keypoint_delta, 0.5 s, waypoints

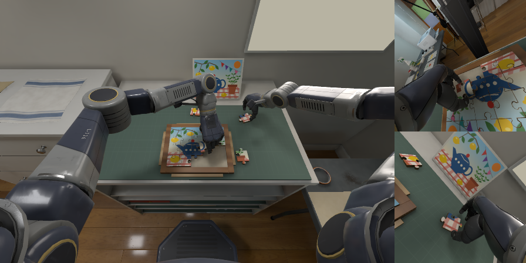R 241 558 510, -1 100 2, -30 -2 95, 32, tips 15 14 124, 15 80 126, 6 43 74, -10 40 66, -21 39 59. L 38 543 324, 1 100 -3, -26 3 97, 27, tips 15 -17 124, 15 -75 125, 6 -43 69, -10 -40 61, -22 -40 56. Base. Head 0 54. Camera 606, 0 81 59, 100 0 0

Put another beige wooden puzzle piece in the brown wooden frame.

R499500500499500504502500496t501500500i500501500m500501500r500500500l501500500 L515512494507499487489500513t501495499i500505499m500500501r500500500l500500500 B500500500
